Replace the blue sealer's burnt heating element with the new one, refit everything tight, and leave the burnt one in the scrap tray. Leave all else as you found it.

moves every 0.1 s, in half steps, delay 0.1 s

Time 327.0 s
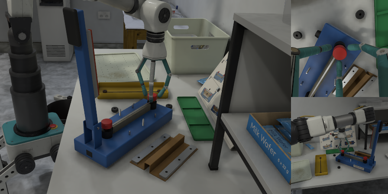C527 R508622486500600500580500439044t500472699i525515699m475514699e427515455

R497468500
R501456476
R508456440
R516472399
R523490376e493504498
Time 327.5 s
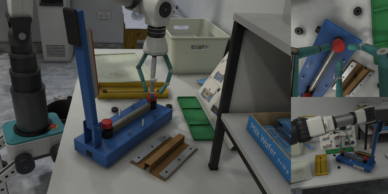C527 R509616481500600500580500439045t500471699i525515699m475514699e426514454

R524510365
R525524362
R525534359
R525540362
R525542362
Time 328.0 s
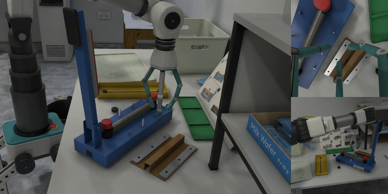C527 R514619455500600500580501439045t500471699i525515699m475514699e426515454

R525542362
R521532386
R511520424
hold
hold
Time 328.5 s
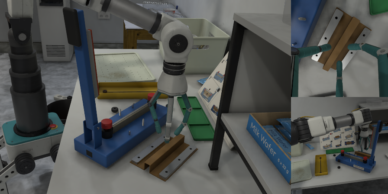C527 R519627432500600501580501439045t500471699i525515699m475514699e435519458

hold
hold
R498516501497500500500
R498536501
R500554500
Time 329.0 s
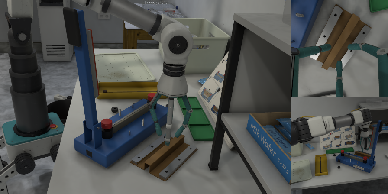C527 R519628431500600499580500439045t500471699i525515699m475514699e435519458

R501558502
R500552500500502500500
R498542501
R496526501
R496512501499500498500
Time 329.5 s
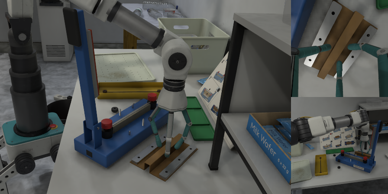C527 R519639431500600499579500439045t500471699i525515699m475514699e441523461

hold
hold
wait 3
R495494504
hold
hold
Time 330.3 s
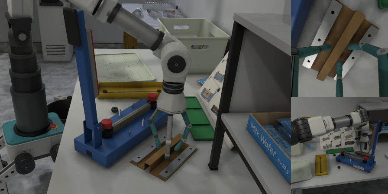C527 R519640431500600499579499439045t500471699i525515699m475514699e441523461

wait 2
Rt500504500i496498500m505498500
Rt500510500i491495500m509495500
Rt500511500i491494500m509495500
Rt500503500i496497499m505497499
Rt500506498i492495497m508494497
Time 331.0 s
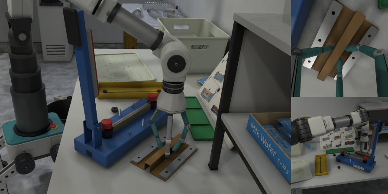C527 R519640431500600499579499439029t500478699i518511699m482511700e441523461

Rt500512496i485491494m514490494
Rt500513495m513491494
Rt500517495i489490496m512489495
Rt500517495i494489497m509488496
Rt500516496i495488497m507488497
Rt500515496m506487497
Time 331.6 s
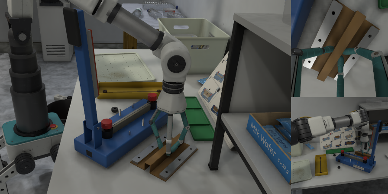C527 R519640431500600499579499439018t500479699i510509697m490509697e441523461

hold
R495494504t500516495i496487497m506487496
R495480504i489491495m512491494
R495460504
R496430501
R495408504i492490496m506490497
R496388501m507490496
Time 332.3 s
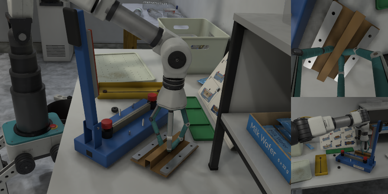C527 R519636431500600499579499439015t500479699i507509696m494509696e439522460

R494384505e472486484
R491386508e472494484
R483398517e467490485
R466426535e462490482
R450454553e451482481
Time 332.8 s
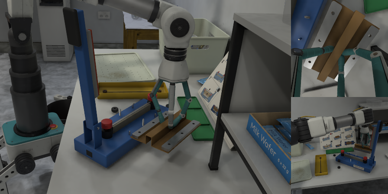C527 R519615432500600498579499439015t500479699i507509696m494509696e430517456

R436476567
R428486573
R426490577
R426492577
R426492577
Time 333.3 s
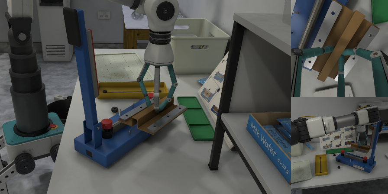C527 R508610444501600498579498439015t500479699i507509696m494509696e417512451

R426492577e448486490
R430496572
R438500566503498500500
R455516546
R473530527
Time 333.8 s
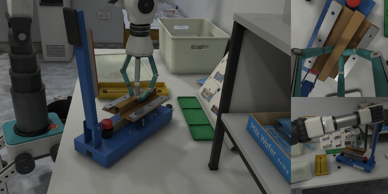C527 R495609458501600498579498439015t500479699i507509696m494509696e406508449

R487542513
R495546504
R496534501
hold
hold
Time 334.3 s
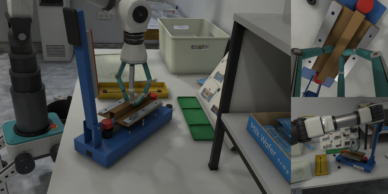C527 R491617462500600499580499440015t500479699i507509696m494509696e406508449

hold
hold
R498498501500502500500
R498502501501504502500
R498506501
R498508501
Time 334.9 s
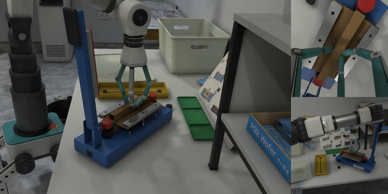C527 R491619462500600499579500439015t500479699i507509696m494509696e407508449

R498510501
R498510501
R498512501
R498510501
R498506501
